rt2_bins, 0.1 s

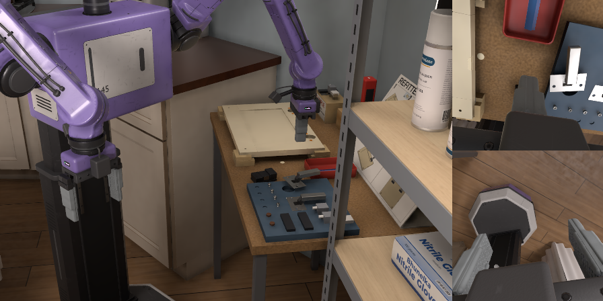R 341 -251 980, 0 0 -100, -1 -100 0, 94. L 371 426 908, 0 0 -100, 77 -64 0, 0. Base. Camera 1145 -757 1548, -60 67 -44, 74 67 1

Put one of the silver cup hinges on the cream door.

0 128 128 128 128 128 128 0 134 121 123 128 128 136 214 128 128 128
